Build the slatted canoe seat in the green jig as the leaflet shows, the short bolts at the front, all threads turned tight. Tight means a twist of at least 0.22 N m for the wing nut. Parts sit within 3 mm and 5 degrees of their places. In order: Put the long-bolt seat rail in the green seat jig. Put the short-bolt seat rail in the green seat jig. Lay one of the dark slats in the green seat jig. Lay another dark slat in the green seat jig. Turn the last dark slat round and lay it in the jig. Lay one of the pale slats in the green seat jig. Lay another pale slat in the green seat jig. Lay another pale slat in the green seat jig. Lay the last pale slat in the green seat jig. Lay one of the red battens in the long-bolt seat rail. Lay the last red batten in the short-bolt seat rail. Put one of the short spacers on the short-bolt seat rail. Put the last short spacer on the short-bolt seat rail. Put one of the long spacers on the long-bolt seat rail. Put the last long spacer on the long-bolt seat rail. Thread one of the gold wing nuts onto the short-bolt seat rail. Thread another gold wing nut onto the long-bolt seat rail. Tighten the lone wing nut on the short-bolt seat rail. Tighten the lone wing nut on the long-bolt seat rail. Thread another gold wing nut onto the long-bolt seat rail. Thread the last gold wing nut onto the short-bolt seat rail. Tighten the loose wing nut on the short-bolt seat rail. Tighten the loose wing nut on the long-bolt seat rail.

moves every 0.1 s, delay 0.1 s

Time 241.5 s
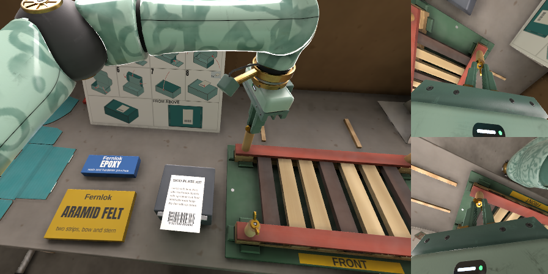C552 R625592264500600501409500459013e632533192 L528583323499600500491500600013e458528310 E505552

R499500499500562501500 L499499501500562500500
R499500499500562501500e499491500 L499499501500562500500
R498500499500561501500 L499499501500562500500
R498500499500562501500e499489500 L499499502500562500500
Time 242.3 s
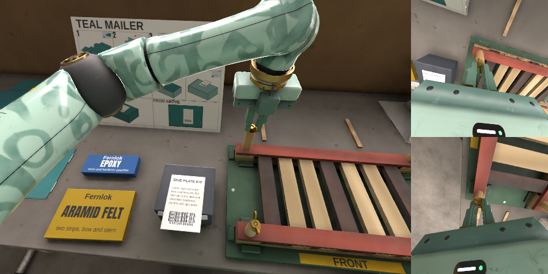C552 R626591263501600501479500598013e632523193 L527583322499600499599501488013e459545310 E505552

R499500500500467501500e500506498 L502500502502467499500
R500500500500443501500 L501500500502443499500
R500499499500438500500e501513498 L500499499501438499500
R499499500500438499500 L500499499500438500500
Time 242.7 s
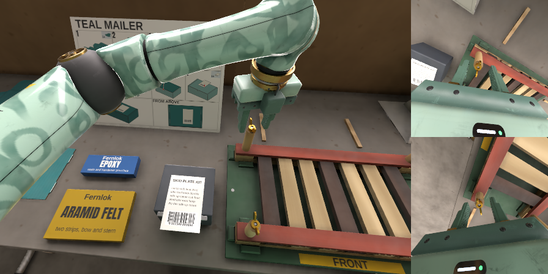C552 R625591263500600501439499579046e632524192 L528583323500600501595500532046e459543309 E505552

R500499500500438499500e501513499 L500499500500438500500
R500500500500438499500 L500499500501438500500
R500500500500439500500e501511500 L499499500501439500500
R500499499500439500500 L499499500501439499500
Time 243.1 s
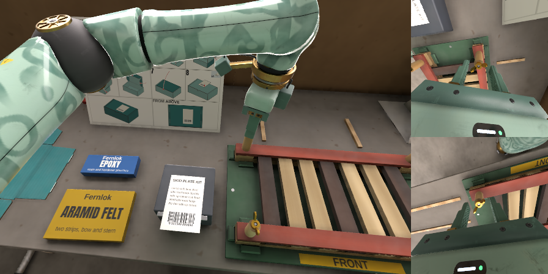C552 R625591263500600501400500501046e632529191 L528583323499600501533499594046e458533310 E505552

R500499500500438499500e501511500 L499500501501438499500e499484499
R499499499500438499500 L499500500500438500500
R499500500500438499500e501512501 L499499500500439500500
R500500499500438499500 L499499500501439500500
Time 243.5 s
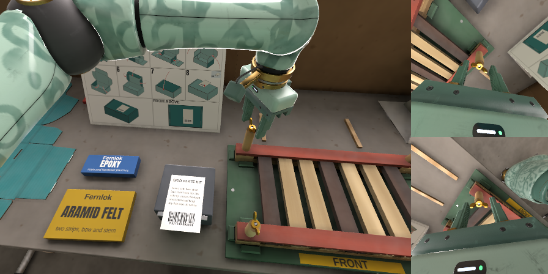C552 R625591263500600501437500422046e632534191 L528583323499600500447499585046e458526309 E505552

R500499500500443499500e500510501 L500499499501443500500
R500500499499464500500 L499500499500463500500
R500499501500486500500
L500499500500498499500
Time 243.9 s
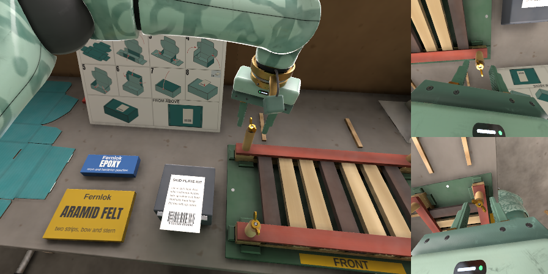C552 R625591263500600500498500400046e632537191 L527582323499600500406499534046e459517307 E505552

hold
hold
hold
hold
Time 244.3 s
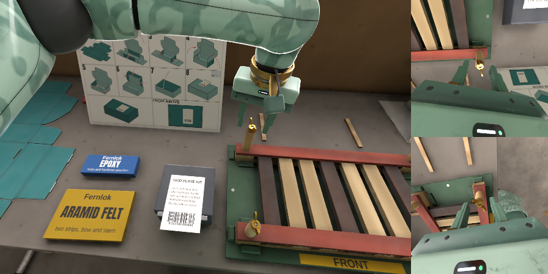C552 R625591263500600501498501400046e632537191 L528582323500600500406500534046e458517307 E505552

R500500499500525500460e500497499 L499499499500525500460
R500500499500550500460 L500499499500550500460
R499500500500561501460e500490499 L500500500499561500460
R499499500500561501492 L501500500499561501484
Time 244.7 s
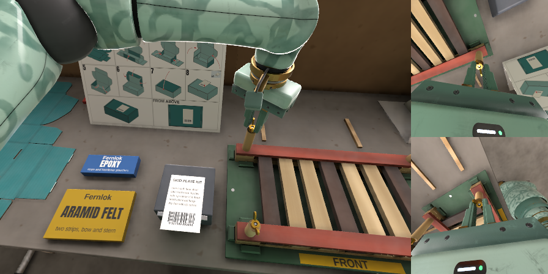C552 R625591263500600500454500411013e632536191 L528582323500600500431500572013e458521308 E505552

R499500500500561501493e500490500 L500500500500561500500
R499500500500562500493 L500500500500562500500
R499500499500562501493e499490500 L500500500500562500500
R499500499500562501500 L500500500499562500500
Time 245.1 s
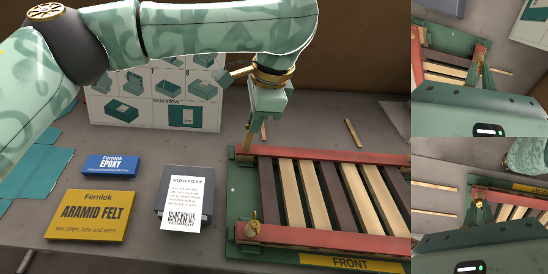C552 R626591264500600501402500480013e632531192 L528583323499600501513499599013e457530310 E505552

R499500499500562501500e499490501 L500500500499562500500
R499500499500562501500e500493501 L501500500499562500500
R498500499500562501500 L501500500500562499500
R498500499500562501500 L501500501500562499500
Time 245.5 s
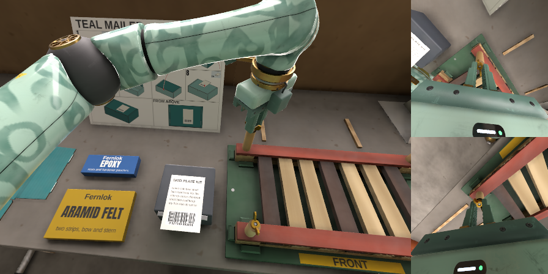C552 R626592264501600501423500564013e632528192 L527583323499600500586501551013e458539310 E505552

R498500499500561501500e498488502 L501499501500562499500
R498500500500553501533 L501499501500553499533
R498500500500512501500e500500500 L501499501500512499500
R498500499500467501500 L501500500500467500500
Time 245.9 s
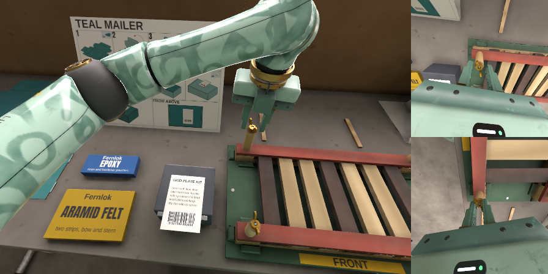C552 R626591263501600500490500600030e632522192 L527583323500600501597500477044e459547309 E505552

R499499499500443500500e501512497 L500500499501443500500e496483503
R500499500500439500500 L500500499501438500500
R500499501500438500500e501513499 L500500500501438500500
R500499500500438499500 L500499500501438500500
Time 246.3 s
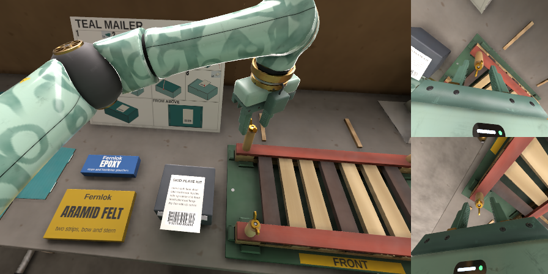C552 R625591263500600500423499563046e632526192 L528583323499600501585500553046e458541310 E505552

R500500499500438499500e501512499 L499499499501439499500
R500500499500438500500 L499499500501439499500
R500499500500438500500e501511500 L499499500500438500500
R500499500500439499500 L500499500500438500500e502483498
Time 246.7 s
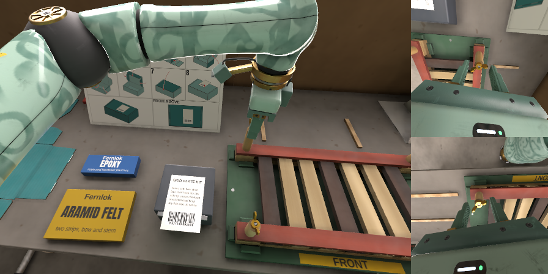C552 R625591263499600501402500478046e632531191 L528583323499600501512499599046e457531310 E505552

R500500500500439499500 L500499500501439500500
R499500500500438499500e500511501 L499500500501439500500
R499499500500438500500 L498499500501438499500
R500499499500447500460e500510500 L499500500500446499460
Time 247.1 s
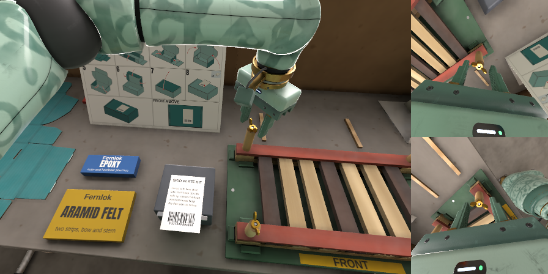C552 R625591263500600501456500410046e632535191 L528582323499600501430499571046e458523309 E505552

R500500499500488500460 L500499500500488500460
R500500500500533500460e500495499 L500499499499534500468
R500500500500557500482 L500500499499558500500
R500500500500562500500e500490500 L500500500499562500500
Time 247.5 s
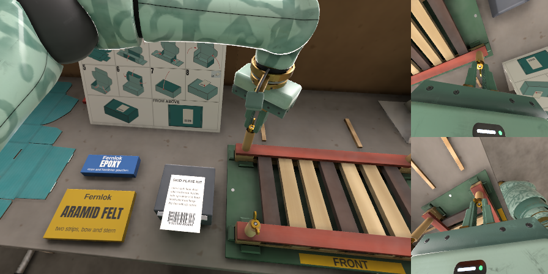C552 R625591263499600500455500411013e632536191 L528582323499600500430500572013e458521308 E505552

R500500499500563500500 L500499500500562500500
R499500499500563501500e500490500 L500499500500562500500
R499500499500562501500 L500499500499562500500
R499500499500562501500e499489501 L500499500500562500500
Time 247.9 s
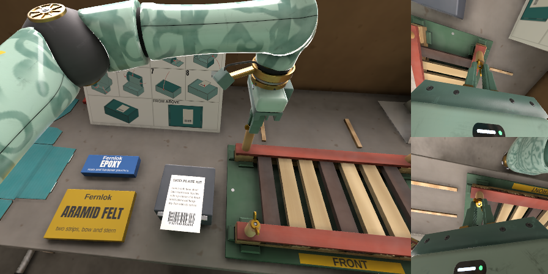C552 R626591264500600501405500469013e632532191 L528583323499600500502500600013e457530310 E505552

R499500499500562501500e499490501 L500499500500562500500
R498500499500562501500 L500499501500562500500
R498500499500562501500e499489501 L500499501500562499500
R498500499500562501500 L501499501500562499500
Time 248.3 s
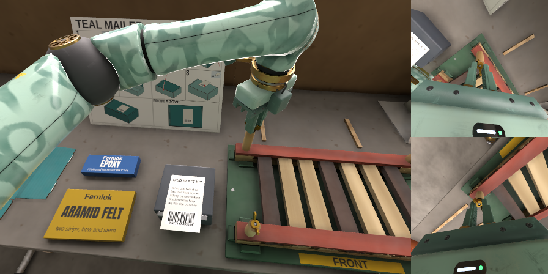C552 R626591264501600501423500564013e632527192 L527583323499600500586501552013e458539310 E505552

R497500499500562502500e499490501 L501499502500562499500
R497500499500553502533 L501499502500554499533
R497500499500512501500 L502499502501512499500
R498500500500467500500e501509499 L501500500501467500500
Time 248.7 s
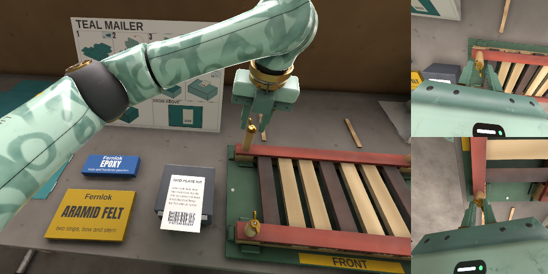C552 R626592263500600500490500600033e632523193 L527583323500600500597500477044e459547309 E505552

R499499500500443500500 L500499499501443500500e496483503
R500499500500438500500 L500500499501438499500
R500500500500438500500 L500500500501438500500
R500499500500438500500e501510499 L499499500500439500500
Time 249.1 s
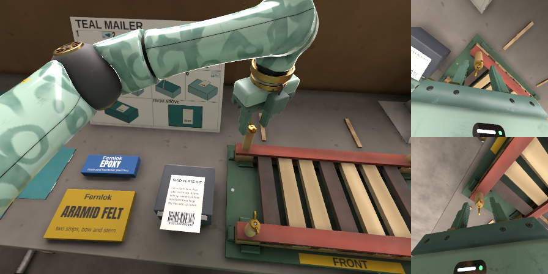C552 R625592263500600501422499563046e632526192 L528583323500600501585500553046e458541310 E505552

R500499499500438499500 L500499499500439499500
R500500499500438499500e501512500 L500500500501438500500
R500500500499438499500 L499500501501438500500
R500499500500438499500e501512501 L499499500500438500500e500482499
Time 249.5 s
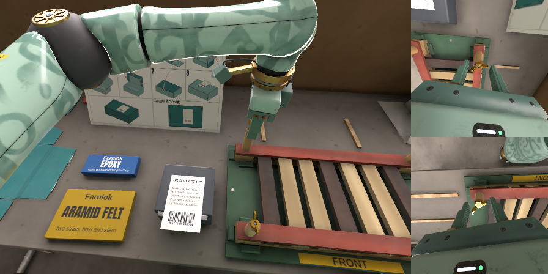C552 R625592264500600501402500478046e632531191 L528584323499600501512499599046e458532310 E505552

R499500500500439500500 L499499500500438499500
R499499500500439500500e500512500 L499499500501439500500
R500499499500438499500 L499499500501439500500
R500499499500442499500e500511500 L500500499500443500500
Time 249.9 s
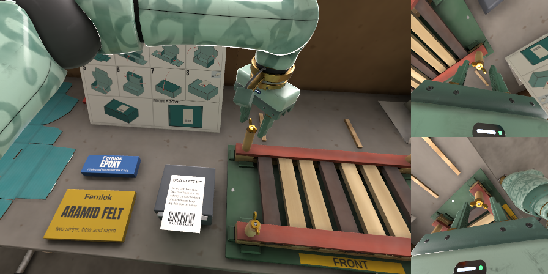C552 R625591263499600500456500410046e633535191 L528583323499600501430499571046e458523309 E505552

R500500499500463500500 L500499499500463500500
R500500500500486500500 L499499500500486500500
hold
R499499500
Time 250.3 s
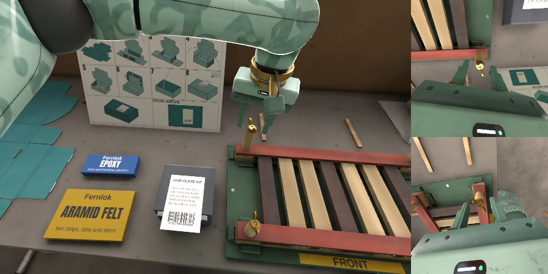C552 R625592263500600500499500400046e632538191 L527583324499600500406499534046e459517307 E505552

hold
hold
R500500500500523500460 L501500499500523500460
R500500500500547500460e500492500 L501500499500546500460
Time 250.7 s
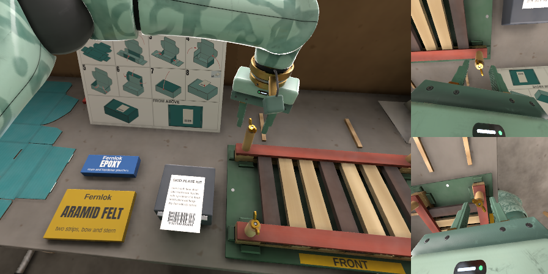C552 R625591263500600500495500400046e633538191 L527583323499600500407499537046e458518307 E505552

R500500500500557500460 L500500499499557500461
R500499500500557501486e500491499 L500499500499558500500
R500499499500558501500 L500499500499558500500
R499499499500558500500e500491499 L500499500500558500500
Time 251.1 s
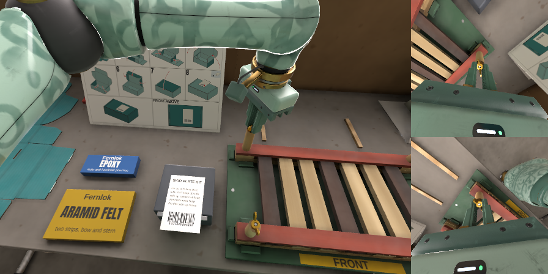C552 R625591263499600500424500435013e632534191 L528583323499600500463500593013e458525309 E505552

R499500499500558500500 L500499500500557499500
R499500499500558501500e499492500 L500499500499557500500
R499500499500558501500 L500499500499558500500
R499500499500556501500e499490500 L500499500500557500500
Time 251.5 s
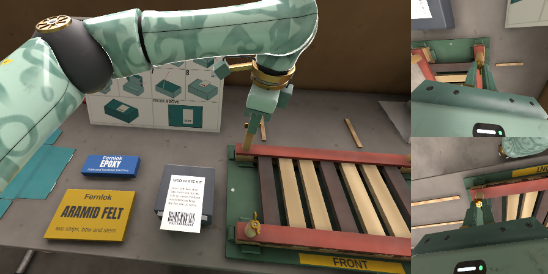C552 R626591263500600501401500513013e632530192 L528583323499600500544500590013e458533310 E505552

R498500499500548501500 L500499501500549499500
R498500499500541501500e500495500 L501499501500541499500
R498500499500537501500 L501499501500536499500
R498500499500536501500 L501499501500536499500
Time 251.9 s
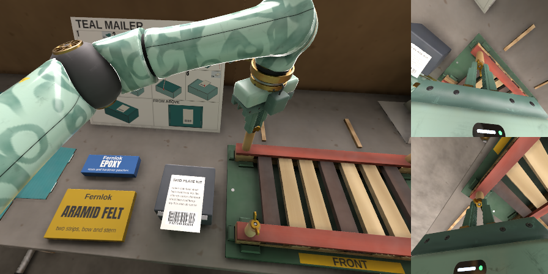C552 R626592264500600501431500572013e632527192 L527583323499600500591501542013e458541310 E505552

R498500499500536501500e499494500 L501499501500536499500
R497500499500536501500 L501499501500536499500
R497500499500536501500 L501499501501536499500
R497500499500536501500e499494501 L501499501501536499500
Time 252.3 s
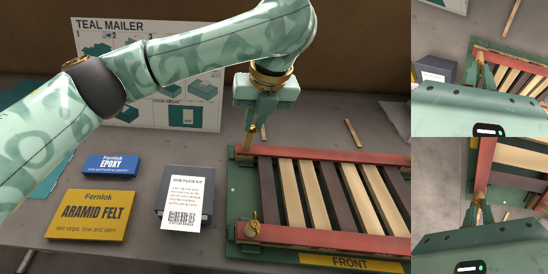C552 R626592263501600501476499597013e632524192 L527583323500600500600500491013e459546309 E505552

R497500500500537501500 L501499501500536499500
R497500500500536501500 L502499501500534500500
R500500500500499500500e500500500 L500500500500499500500
hold
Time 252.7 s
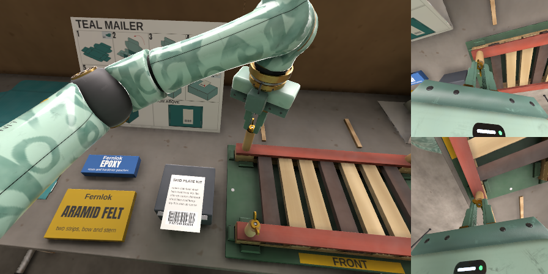C552 R626592263501600500521500598014e632521193 L527583323499600500585501447013e460550308 E505552

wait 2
R499499500500499500500
hold
L500500500500508500500
L501500501501522499500e501504499
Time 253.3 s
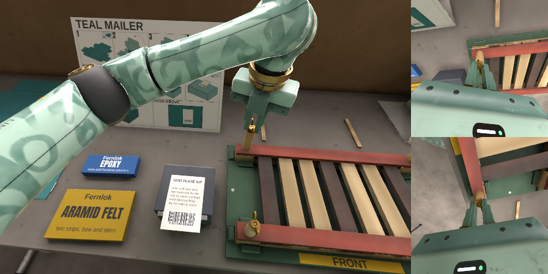C552 R626592263501600500507499600013e632522193 L527583323500600500591500459013e459549309 E505552

L502500501501531499500
L502500501500533499500e501502500
R499500500 L502500501500533499500
L501500500500533499500e500498501
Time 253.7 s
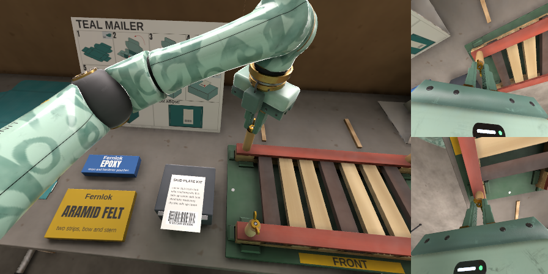C552 R626592264501600501507499600013e632522193 L527583323500600500570500428013e460550309 E505552

L501500500500528500500
L501500500500520500500
R500500500500500500500 L500500500500500500500
hold
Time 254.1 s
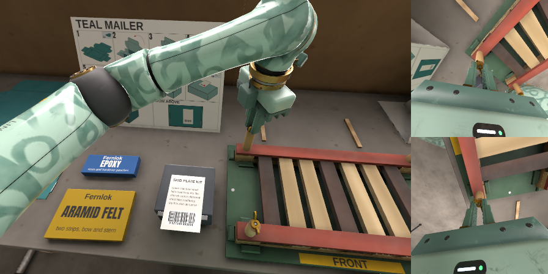C552 R626592263501600501507499600013e632522193 L527583323500600500539500408014e460549308 E505552

hold
hold
hold
R500500500500500500515 L500500500500500500515
R500499500 L500499500
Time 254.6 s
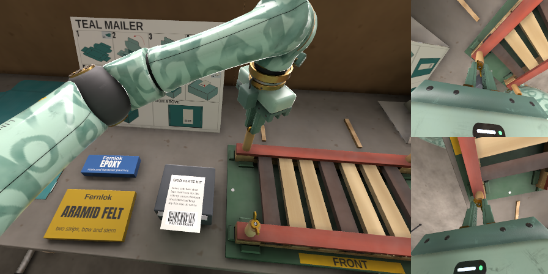C552 R626592263501600500507499600013e632521193 L527583323500600500544500410013e460549309 E505552

hold
R500498499 L500498499
R500496499 L500496499
R500486499 L500487499
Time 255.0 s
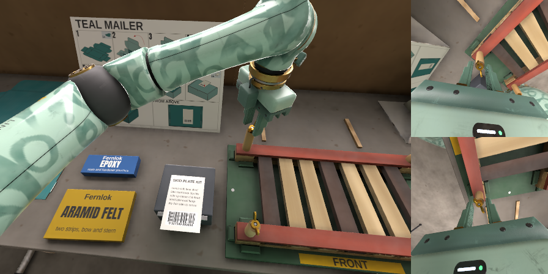C552 R626591263501600500507499600028e632521193 L527583323500600500544500410028e460549308 E505552

R501473499 L498475499
R507457496e494490492 L490461497
R516449491e491488489 L480453495
R532457485e489490485 L466459491e465459506
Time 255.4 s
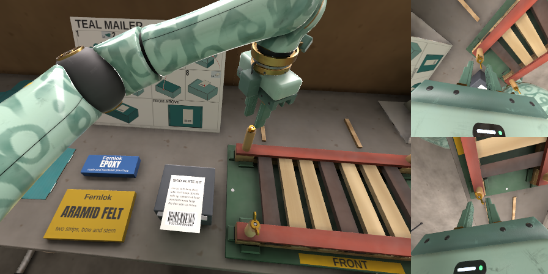C552 R627581263501600500507499600028e630519191 L526573322500600500544500410028e458540310 E505552

R543474480e490494486 L456472488
R538492482499500501500e495502490 L459485488
R526503487 L471494491
R514505493 L485499495
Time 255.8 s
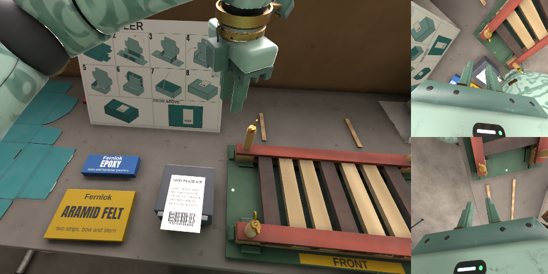C552 R642569256500600501507499600028e627516185 L511560318501600501544500410028e442528311 E505552

hold
R501500499
hold
hold
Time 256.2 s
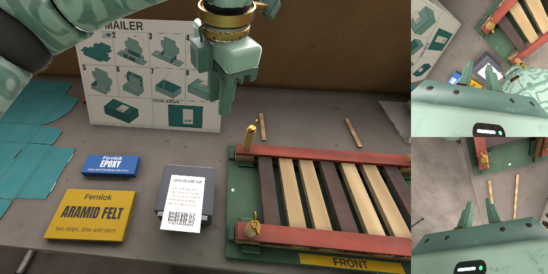C552 R645570254500600500507500600028e626517185 L507560317500600500544500410028e438527311 E505552

hold
hold
hold
hold
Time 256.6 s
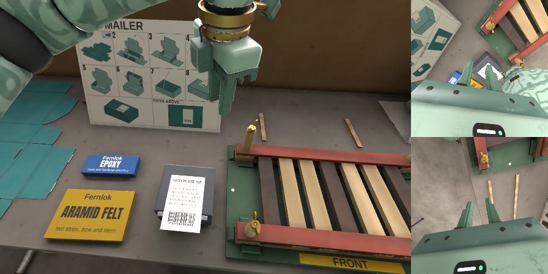C552 R645570254500600500507500600028e626517185 L507560317500600500544500410028e438527311 E505552

hold
hold
hold
hold
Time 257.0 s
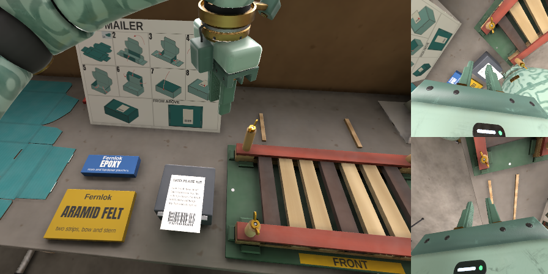C552 R645570254500600500507500600028e626517185 L507560317500600500544500410028e438527311 E505552

done
